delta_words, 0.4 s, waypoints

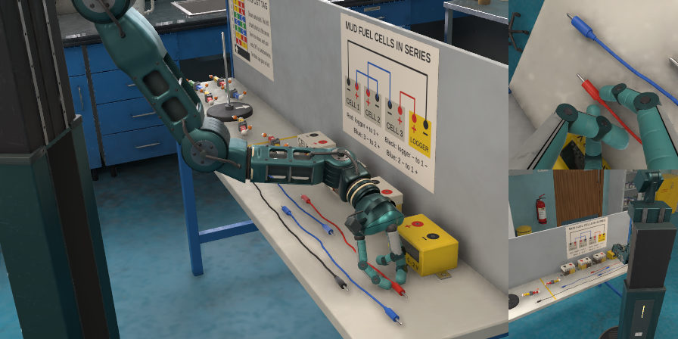R 212 724 1115, 24 85 -46, -41 52 75, 27, tips 0 29 107, 15 9 152, -15 9 152. Base. Camera 743, -3 40 92, 100 7 0

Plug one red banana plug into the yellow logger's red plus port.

R left 1 down 6 away 1 tipaway 0 open 1t500500499i500500501m498501502
